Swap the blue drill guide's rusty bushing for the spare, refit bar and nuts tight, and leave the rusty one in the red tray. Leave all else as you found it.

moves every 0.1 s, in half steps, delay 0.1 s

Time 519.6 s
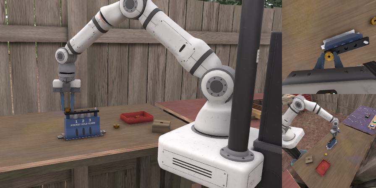C512 R422586552500600500600501497027e494478518

R500500498500614498500
R500500498500614498500
R500500498500614498500
R500500498500614498500
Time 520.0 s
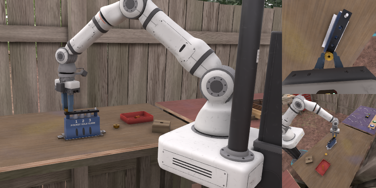C512 R422586552499600500565501424027e494478518

R500500498498616498500
R500500498498616498500
R500500500500614498500
R500500500498614500500
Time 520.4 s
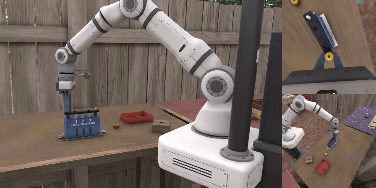C512 R422586552500600500487500401027e494478518

R500500500500614500500
R500500500500614500500
R500500500500614500500
R500500500500614500500
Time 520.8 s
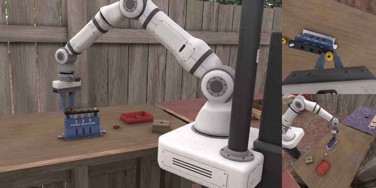C512 R422586552500600500418500443027e494478518

R500500500500614500500
R500500500500614500500
R500500500500614500500
R500500500500614498500
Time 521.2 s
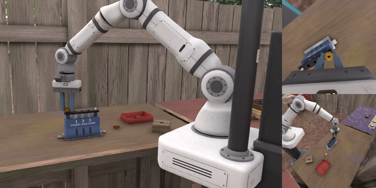C512 R422586552499600500403499523027e494478518

R500500500500614498500
R500500500500614500500
R500500500500614498500
R500500500500614498500
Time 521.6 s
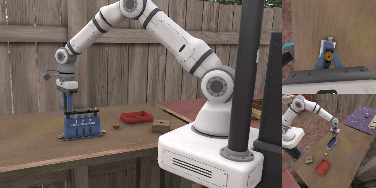C512 R422586552500600500452500588027e494478518

R500502500500614500500
R500502500500608500500
R500500500498568500500
R500500500498526500500
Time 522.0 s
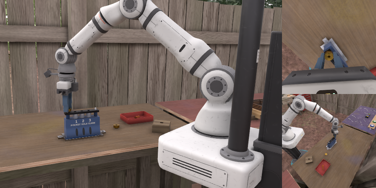C512 R422586552500600500520500598027e494478518

hold
hold
R500500500500500500510
hold
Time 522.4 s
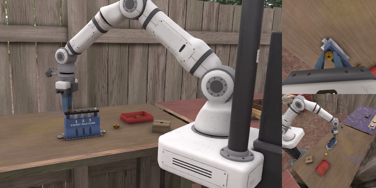C512 R422586552500600500523500597030e494478518

hold
hold
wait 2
R500500498498456500500
R500500498498412500500
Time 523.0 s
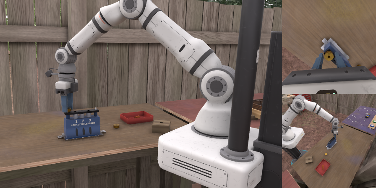C512 R422586552500600500520500598037e494478518

R500500500500394500500
R500500500500394500500
R500500500500394502500
R500500500500394502500
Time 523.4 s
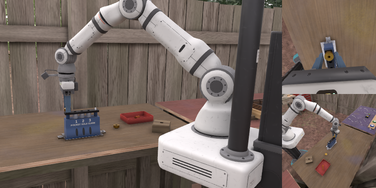C512 R422586551500600500446500584037e494479518

R502498500500394500500
R502498500500394500500
R500500500500394500500
R500500500500394500500
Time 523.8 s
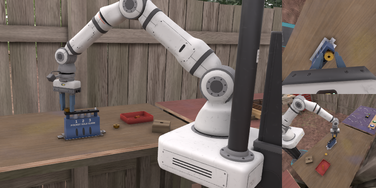C512 R422586552500600500402500522037e494478518

R500500500500394500500
R500500500498394500500
R500498500498394500500
R500498500500394502500
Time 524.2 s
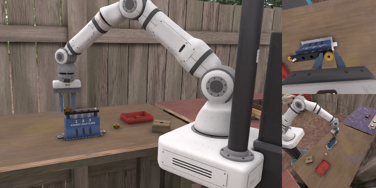C512 R422586552500600500415500447037e494479518

R500500500500392502500
R502500500500392500500
R500500500500394500500
R500500500500394500500
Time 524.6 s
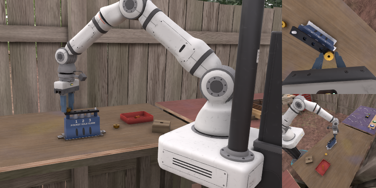C512 R422586552500600500478500403037e494479518

R500498498500394500500
R500500498500394500500
R500500500500394502500
R502500500500394502500
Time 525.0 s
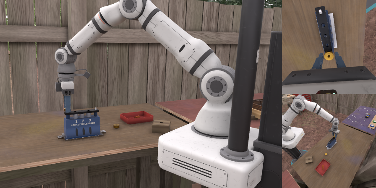C512 R422586551500600500553500415037e494479518

R502498500500394500500
R500498500500394500500
R500500500500394500500
R500500500500394500500
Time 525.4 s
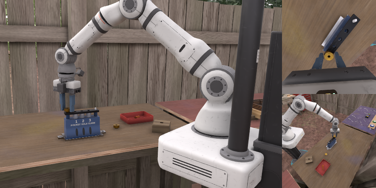C512 R422586551500600500597500477037e494478518

R500500500500392500500
R500500500498392502500
R500500500498394502500
R502498500500402500500
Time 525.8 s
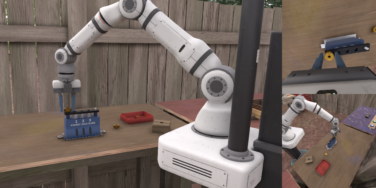C512 R422586552500600499585501552037e494479518

R500498500500438500500
R500500500500476500500
R500500500
R500500500500500500479
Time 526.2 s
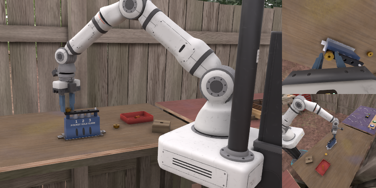C512 R422586552500600500560500580037e494479518

hold
hold
hold
R500498498500508500500
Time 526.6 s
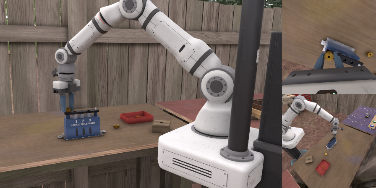C512 R422586552500600500560500580029e494479518

R500500498500546500500
R500500498500588500500
R500500498500610500500
R500500498500616500500
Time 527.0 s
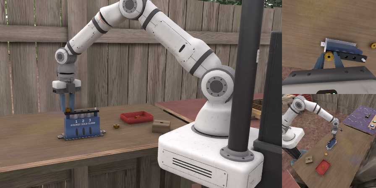C512 R422586552500600500588500548029e494479519

R500500498500616498500
R500500498500614498500
R500500498500614498500
R500500498500616498500
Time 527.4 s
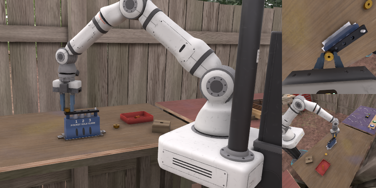C512 R422586552499600500595501467029e494478519

R500500498500616498500
R498500498500616498500
R498500498500614498500
R498500498500614498500
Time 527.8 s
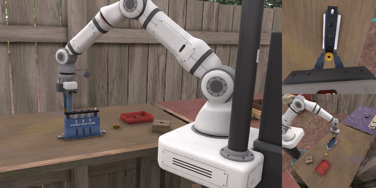C512 R422586552499600500538500408029e494478518

R498500498498616500500
R498500500500616500500
R498500500500614500500
R498500500500614500500
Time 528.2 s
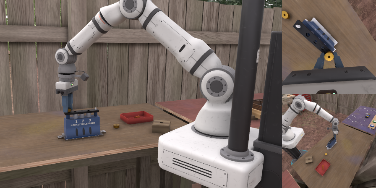C512 R422586552500600500457500410029e494478518

R498500500500614500500
R498500500500614500500
R498500500500614500500
R500500500500614500500
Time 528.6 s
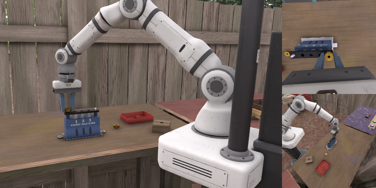C512 R422586551500600500404500471029e494478518

R500500500500614498500
R500500500500614498500
R500500500500614498500
R500500500500616498500
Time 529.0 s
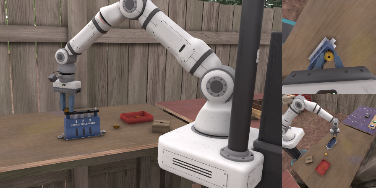C512 R422586551499600500415500552029e494478518

R500500500500616498500
R500500500500614498500
R500500500500614500500
R500500500500606500500
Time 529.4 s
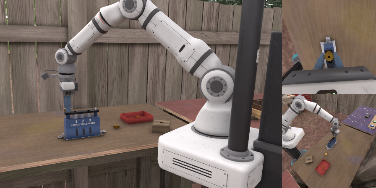C512 R422586552500600500482500598029e494479518

R500500500500568500500
hold
hold
hold
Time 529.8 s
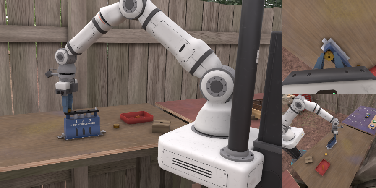C512 R422587552500600500522500598029e494479518

R500500500500500500510
R500500500500500500508
hold
hold
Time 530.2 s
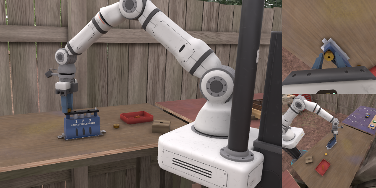C512 R422587552500600500522500598037e494479518

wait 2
R502498498500458500500
R502498498500418500500
R500500500500400500500
R500500500498400500500
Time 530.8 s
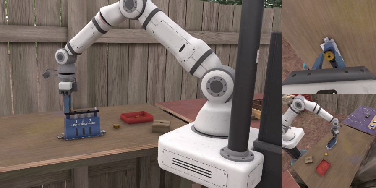C512 R422586551500600500475500597037e494478518

R500500500498400500500
R500498500500398502500
R500500500500398502500
R500500500500400500500
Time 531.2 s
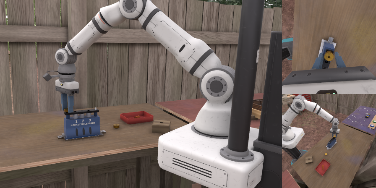C512 R422586551499600500416500554037e494478518

R500500500500400500500
R500498500500398500500
R502498500500398500500
R500500500500400500500
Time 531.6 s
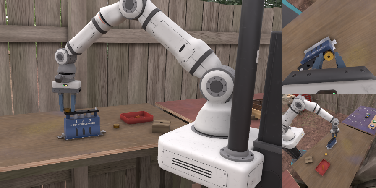C512 R422586552500600500401500483037e494479518

R500500500500400500500
R500500500500398500500
R500500500498398500500
R500500500498406500500
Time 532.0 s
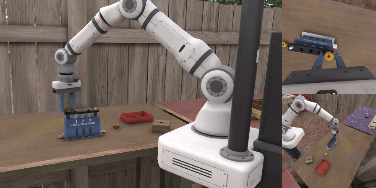C512 R422587552500600500439500421037e494479518

R500500500500440502500
hold
hold
R500498500500500500479
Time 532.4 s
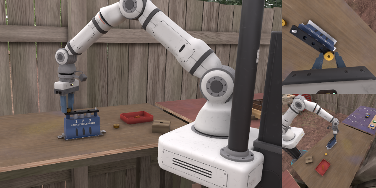C512 R422587552499600500462500408037e494479518

hold
hold
hold
hold
hold
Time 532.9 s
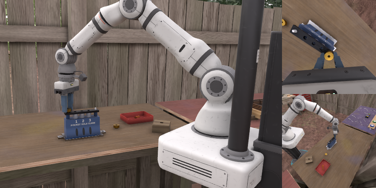C512 R422586552499600500462500407029e494478518

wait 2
R500500498500546498500
R500500498500594498500
R500500498500612500500
R500500498500610500500
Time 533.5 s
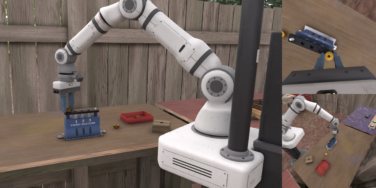C512 R422586552500600500427500432029e494479518

R500500498500590500500
R500500498500570500500
R500500498500560500500
R500500498500556498500
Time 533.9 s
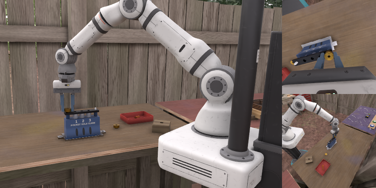C512 R422586552499600500401499486028e494478518

R500500498500546498500
R500500498500534500500
R500500498500528500500
R500500498500528500500
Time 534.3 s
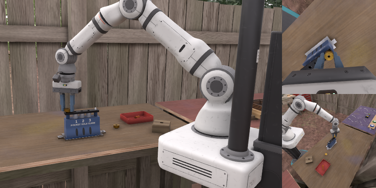C512 R422586552500600500401500517028e494478518

R500500498500528500500
R500500498500528500500
R500500498500528500500
R500500498500528500500
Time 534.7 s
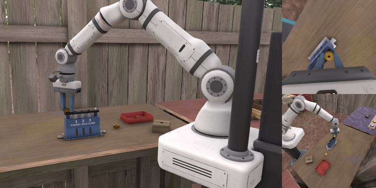C512 R422586552500600500407500537028e494478518

R500500498500528500500
R498500498500528500500
R498500498500528500500
R498500498500528500500
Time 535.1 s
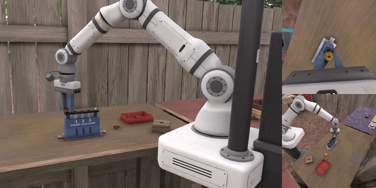C512 R422586552500600500417500555028e494478518

R500500500500526500500
R500500500500526500500
R500500500500528500500
R500500500500528500500
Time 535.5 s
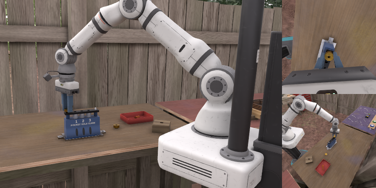C512 R422586551500600500429500570027e494478518

R500500500500528500500
R500500500500528500500
R502500500500528500500
R502500500500528500500
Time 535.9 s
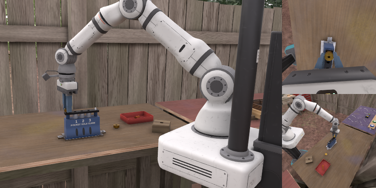C512 R422586551499600500444500583027e494478518

R502500500500522500500
R500500500500498500500
hold
hold
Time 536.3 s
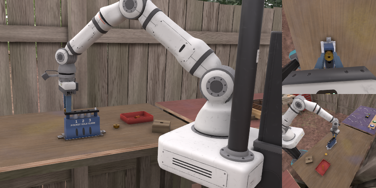C512 R422586552499600500451500587027e494478518

hold
hold
R500500500500506500500
R500500500500514500500
R500500500500514500500
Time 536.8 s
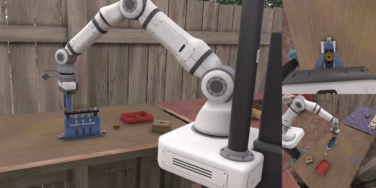C512 R422586551499600500452500588027e494478518

hold
hold
R500500500500504500517
hold
hold
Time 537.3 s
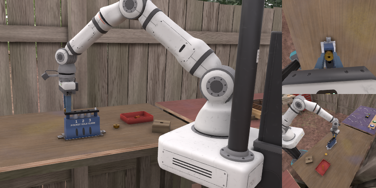C512 R422586551499600500455500589027e494478518

hold
hold
hold
hold
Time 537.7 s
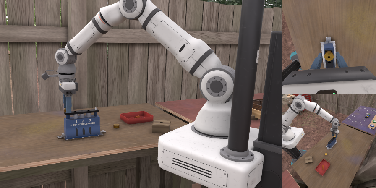C512 R422587552499600500456500590044e494478518

hold
R502482500
R504466502500498500503
R516456510500492500500
R532456524500484500500
